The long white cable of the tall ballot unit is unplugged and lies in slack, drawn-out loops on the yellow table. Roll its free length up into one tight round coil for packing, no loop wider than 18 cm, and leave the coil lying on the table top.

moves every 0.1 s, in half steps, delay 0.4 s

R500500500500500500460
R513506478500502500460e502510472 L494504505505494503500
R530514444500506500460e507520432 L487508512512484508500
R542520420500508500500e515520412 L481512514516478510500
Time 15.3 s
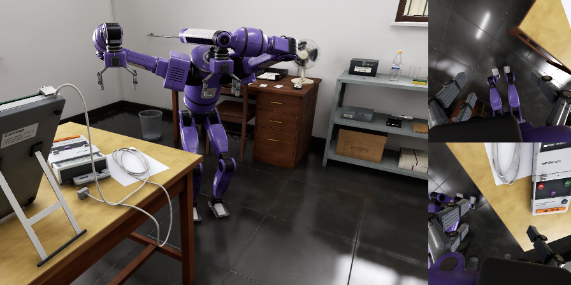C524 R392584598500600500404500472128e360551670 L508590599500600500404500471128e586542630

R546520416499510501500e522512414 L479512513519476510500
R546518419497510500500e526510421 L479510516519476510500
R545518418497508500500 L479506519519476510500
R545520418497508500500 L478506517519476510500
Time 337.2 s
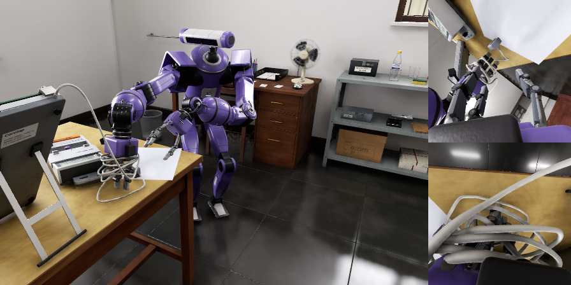C524 R418642489491597476439476424006e422587588 L447624524452550428572569500083e539620619

L490486495468510485500
L490486495470510484500
L491484492471510485500
L489486491471510485500
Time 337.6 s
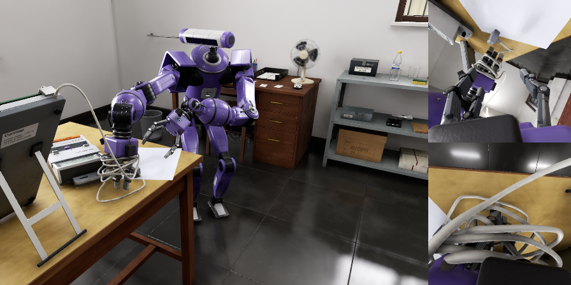C524 R418642489491597476439476424006e422587588 L446621524451539422579558480092e541621619

L486484491468510485500
L486484491468510485500
L486486491470510484500
L485486489470510484500
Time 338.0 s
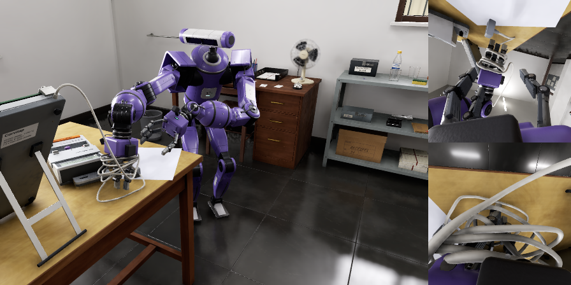C524 R418642489491597476439476424006e422587588 L444618522449527418583541462092e543620619

L485484486470510487500e490502501
L487484488470510487500e489504502
L487486488470510484500e487500501
L484486485471510485500
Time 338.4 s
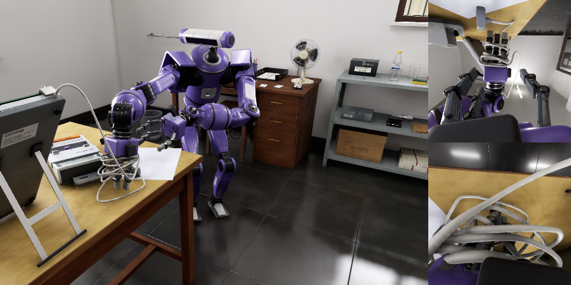C524 R418642489491597476439476424006e422587588 L440615520445514417583520448092e543619619

L475488474482506492500
L470490466
L479494476
L493498493
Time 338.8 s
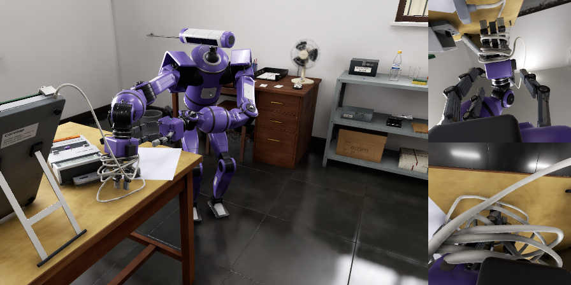C524 R418642489491597476439476424006e422587588 L437611517440502420580497440092e540619619

hold
hold
L490498485500500500492
L479494470500500500489
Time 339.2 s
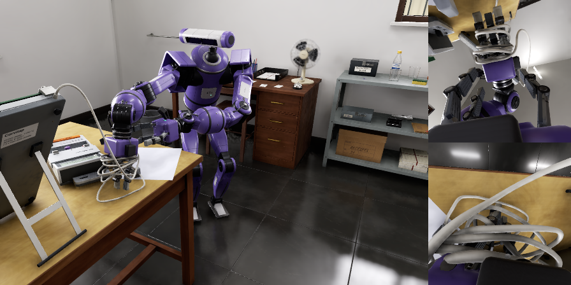C524 R418642489491597476439476424006e422587588 L432610512438499421579492439092e532616618

L474494470
L480498475
L488504484
L494508490
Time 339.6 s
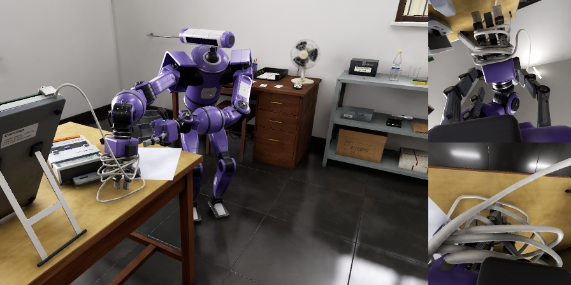C524 R418642489491597476439476424006e422587588 L431609509438499421579492439092e530615617

R501498501 L498514494
R503498503 L499518496
R504498504 L501524499503500497500
R504500507 L501524499504500496500
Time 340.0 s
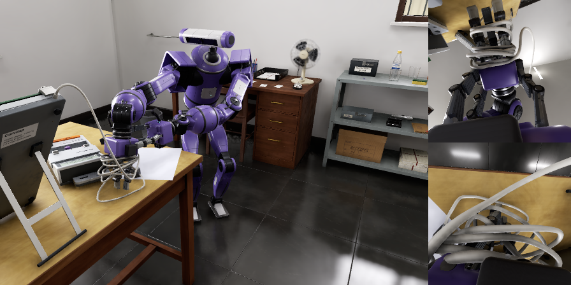C524 R418642489491597476439476424006e422587588 L427610505438499421578492439081e520610618

R504498507 L500526500506500498500
R505496509 L500528500504498496500
R506496510 L503530500506498495500
R509494510 L504532499506500495500
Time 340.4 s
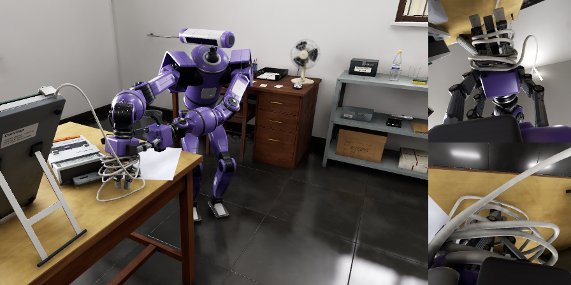C524 R418642489491597476439475424006e421588588 L427614504438501421578492439081e517611619

R511488506 L504526496
L502522496504498499500
hold
L500518494504500499497
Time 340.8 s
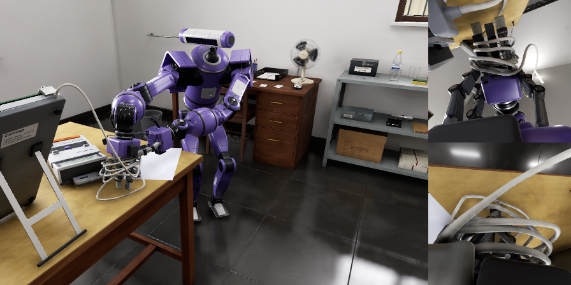C524 R419644491490597476439475425006e417589590 L427618504439505421578492439082e518611618

hold
hold
L503504497
L504492502
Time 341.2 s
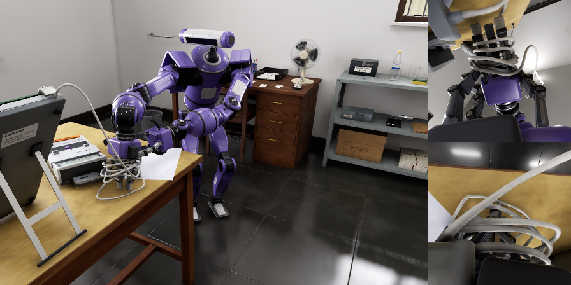C524 R419645492490597477439476425006e416590590 L427619505439505421579492439083e519610618

L505482503
L502482506
L500488503
hold
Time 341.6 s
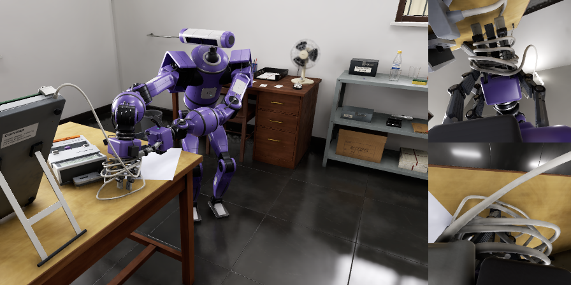C524 R419644492490597477439476424006e417590590 L427618505439506421579492439082e520610617

L500498500
hold
L500498500500500500515
hold
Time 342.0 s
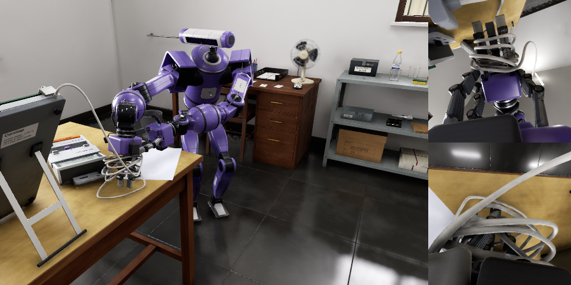C524 R420642492491597476439476424006e416589590 L428615506439507421579493439081e523607616

hold
hold
hold
hold
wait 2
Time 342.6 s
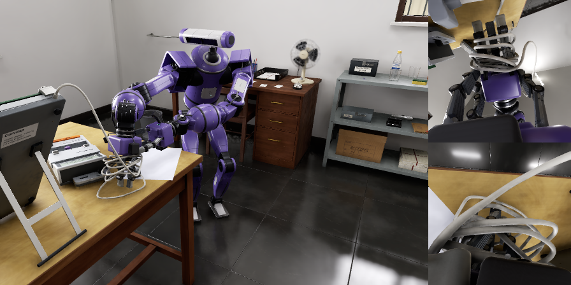C524 R420642492491597476439476424006e416589590 L428615506439507421579493439081e523607616

R500498500 L491500502497500503500
L484502503496500504500
L486510499494500502500
L495512494
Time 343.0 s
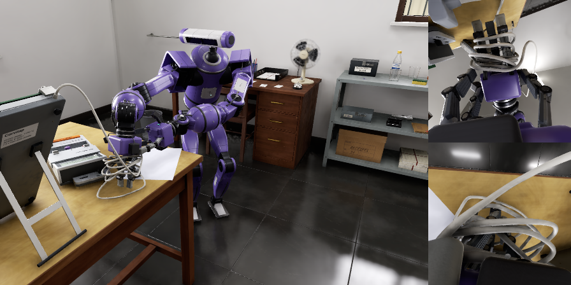C524 R420642492491597476439476424006e416589590 L428615506439507421579493439095e523607616

L496518496
L497518497
L499514499
hold
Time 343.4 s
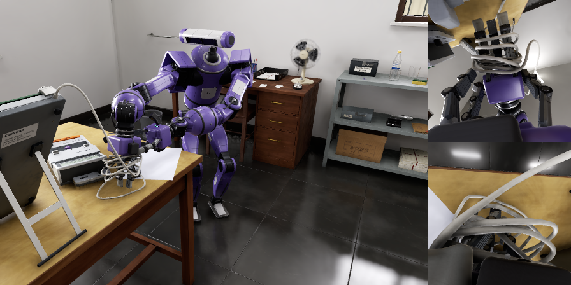C524 R419642492491597477439476425006e416589590 L426616505439503421579492439096e519610618

L499510499
hold
hold
L497514497
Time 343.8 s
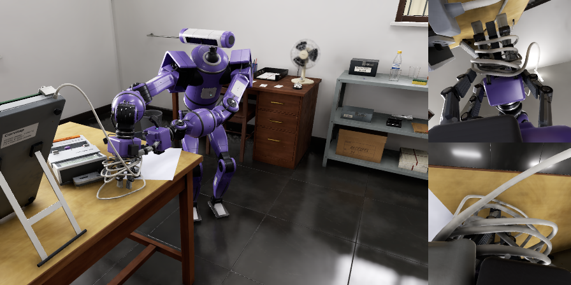C524 R419643492490597477439476425006e416589590 L425617505439502421579491439096e516612619

L497520497
L496524496
L498526494
L499524496
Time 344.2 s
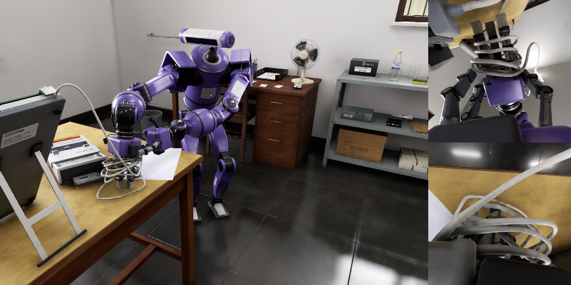C524 R419643492490597477439476425006e416589590 L425617505439502421579491439097e516612620

L499522499
hold
hold
L501500501
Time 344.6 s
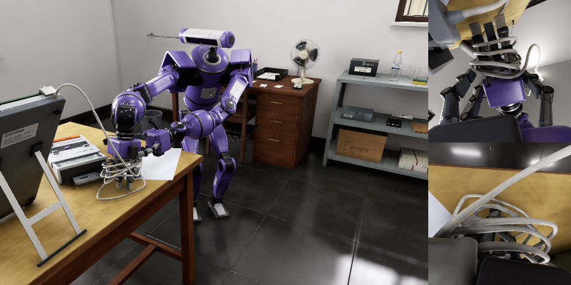C524 R419645492489597478439476425006e417590590 L425619504439501420579490440097e513613621

L505484506
L509480510504504504500
L515484516501504504500
L523494525500502506500
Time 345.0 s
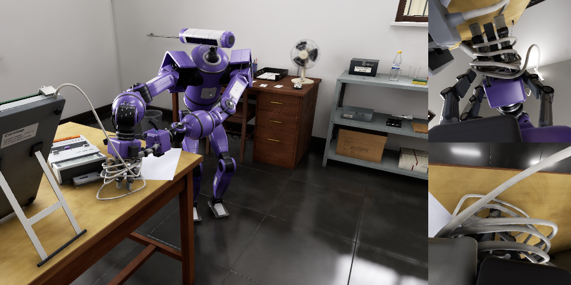C524 R419645492489597478439476425006e417590590 L425619504440502420579489440097e513613621

R501500501 L529504536498502504460
R505500506 L528512547497502503460e554558516
R505500509 L524516548496500504460e542562524
R505500509 L512520540496500504500e523554525
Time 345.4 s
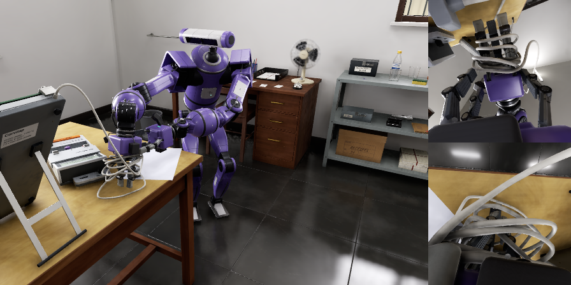C524 R420642492491597476439476424006e416589590 L428615507439501421579492439095e521613618

R506498510 L498520531e504544526
R508498512 L491518524497500503460e493534522
R508498512 L489516518e488524516
R508500509 L488512511e488512511
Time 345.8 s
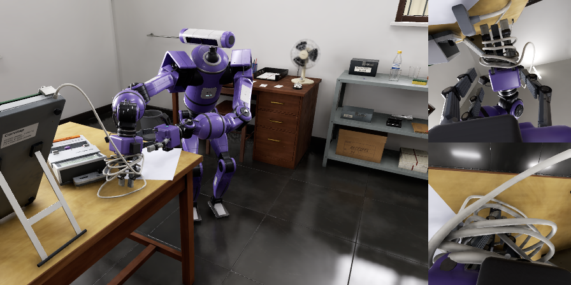C524 R421642493491597476439475424006e414590591 L433618516439498421579493439095e533624621

Le493504504
hold
hold
R500500500
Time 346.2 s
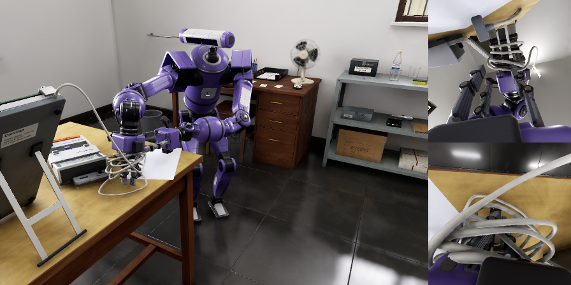C524 R422642495491597476439475424006e411590592 L431622522438496421579493439054e533632626

hold
L493500495
L487502488
L480502483
L477500477
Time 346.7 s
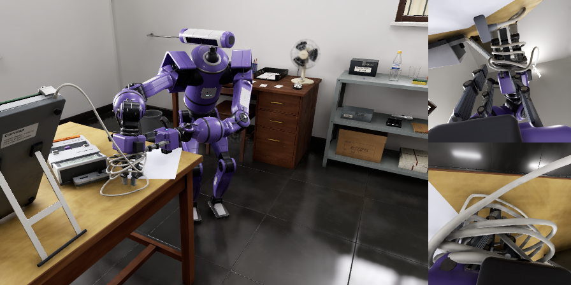C524 R423642496491597476439476424006e410591593 L431622522439496421579493439046e532632626

L475498472
L474498467
L480498472
L491498478
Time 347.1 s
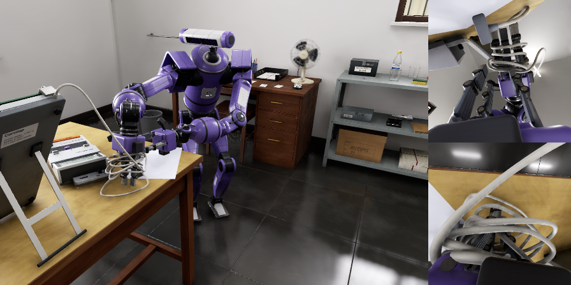C524 R422643496491597476439476424005e411591593 L428623519439496421579493439046e528631626

L497496481500504500500
L500496484
L498500486
L495504488
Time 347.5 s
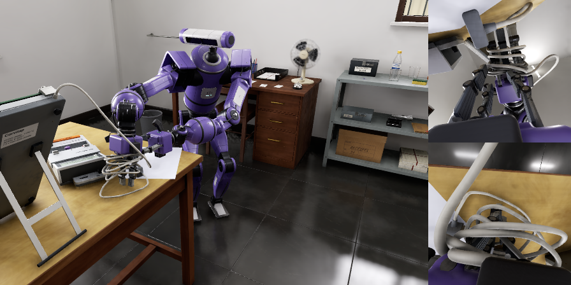C524 R420643495492597478438478424004e412590592 L426623514440496420580492440046e519628626

L494508490
L494510490
L493510493
hold
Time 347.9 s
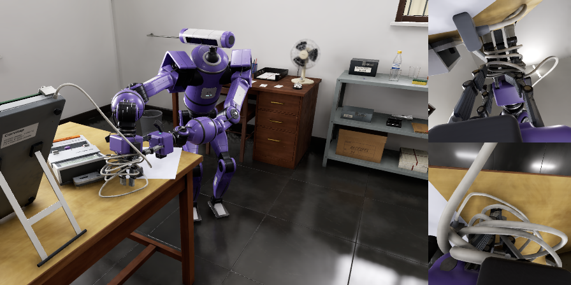C524 R421643495493597479439479424004e412590592 L427623512439496421579492439047e519626625

hold
hold
hold
hold
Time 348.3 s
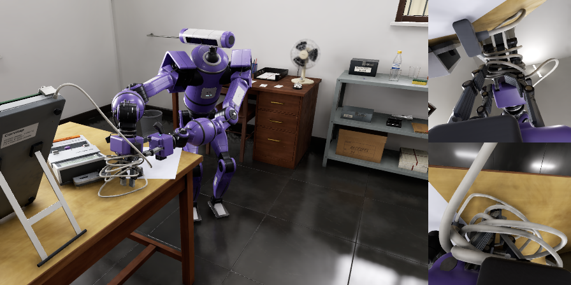C524 R421643496492597478439478424004e412591592 L427624511439495421579492439047e516626626

hold
hold
L500500506
L503500519
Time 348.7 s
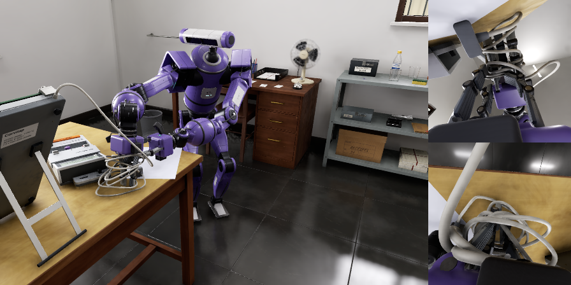C524 R421643496492597478439477424004e412591592 L426625511439495421579492439047e516627627

L508496530
L510494539
L516492539
L519490537
hold
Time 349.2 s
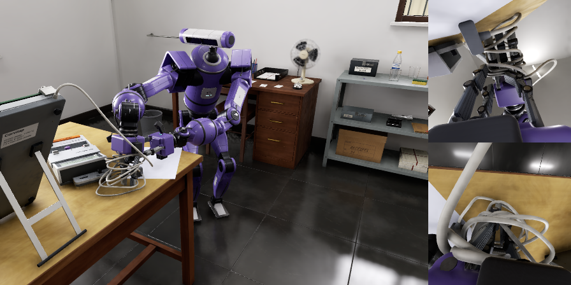C524 R422643496492597477439477424005e411591592 L428624514439496420580492440044e519628626

L502498506
hold
L500500500500500500540
L510502505499500501540
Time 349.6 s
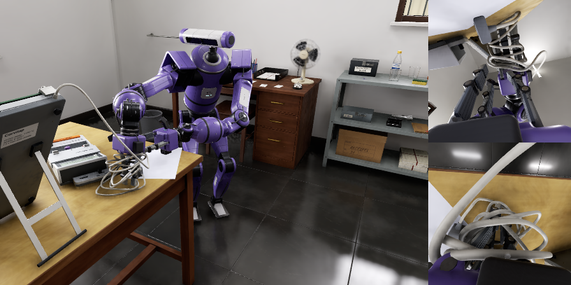C524 R423642496491597476439476424006e410591593 L431623522439496421579492439044e531631626

L522504510496500504540
L539508495490502506540
L549508470487502509540
L553514448487500512540
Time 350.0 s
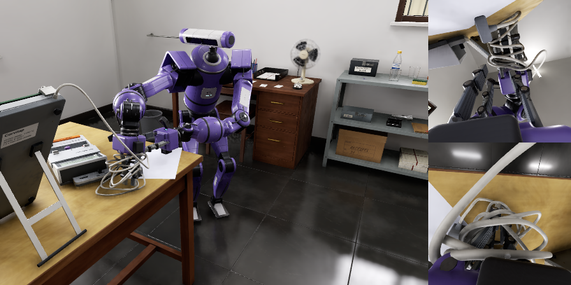C524 R423642496491597476439476424006e410591593 L431623522439496421579492439046e532631626

L549518438487500512539
L545524439488500508500
L543522443491500508500
L534512457494500505500
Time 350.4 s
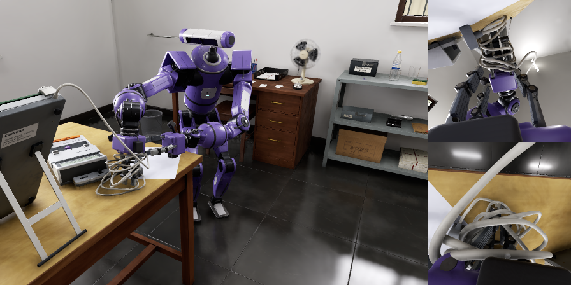C524 R423642496491597476439476424006e410591593 L440624518438486422579492439076e532638631

R500500500 L517504474
L511506485
hold
hold
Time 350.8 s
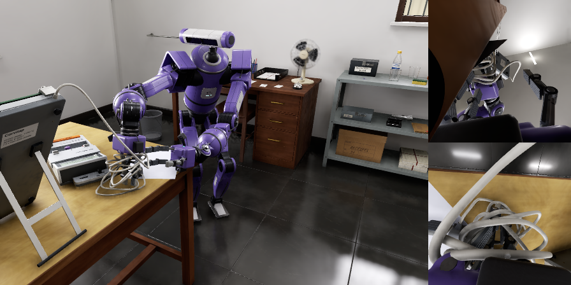C524 R423642496491597476439476424006e410591593 L450628505439476425578493438105e518634631

hold
hold
L517492517505502506500
L533482535512502511500
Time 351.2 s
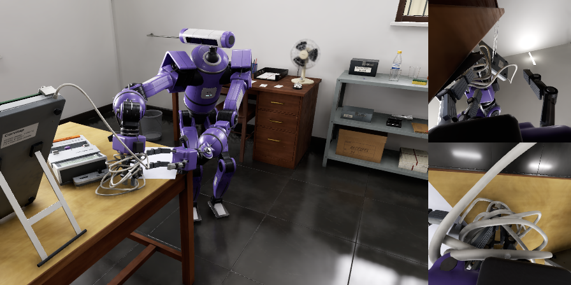C524 R423642496491597476439476424006e411591593 L451629503439477424579492439105e517629628

L537476545516504515500
R501496501 L528476544520508520500
L523484535524510524500
R500498500 L521486532525508526500
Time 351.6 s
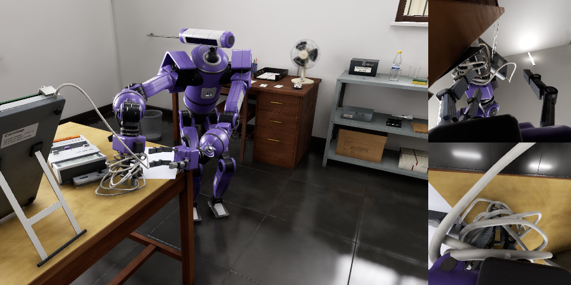C524 R423643496491597476439476424006e411591593 L454628505439477424579496438105e519633630

R500498500500502500500 L517486528525508526500
R500496503500504500500 L511486522527508524500
R500496503501508499500 L508490515527508524500
R499496501501510499500 L502494509527508524500
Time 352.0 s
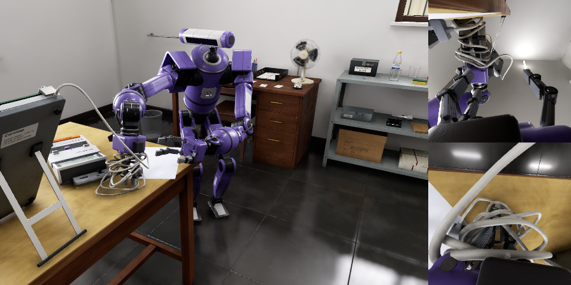C524 R423642496491597476439476424006e410591593 L460623514439480423575519436105e538642634

R501496501500510497500 L500494506527506524500
R501496501500512497500 L498492507527506524500
R500494503501514499500 L497496508527506524500
R501494504501516499500 L498494507527504524500
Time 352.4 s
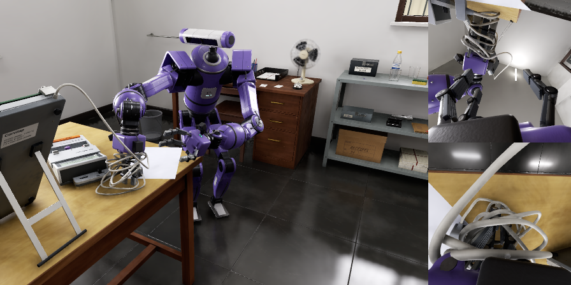C524 R422642496491597477436477427006e411590592 L462621518439484423565546439105e551640632

R501496504502518496500 L498492507527504524500e507494496
R500496503502520496500 L498492507527504524500e506496498
R500494503502522496500 L498494507525504526500e506496498
R501494504502522496500 L498494507525504526500
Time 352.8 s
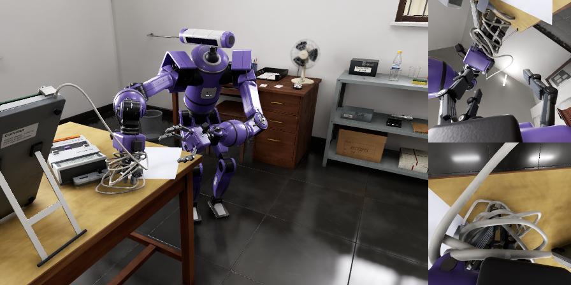C524 R423641496490597479429478433006e412590592 L462620520438488422551569449105e556637631

R500494506502524496500 L497494508525502526500
R500494506503526497500 L497492508525502526500
R501494504503526497500 L495492510525504526500
R502496506502526496500 L499492508525502526500
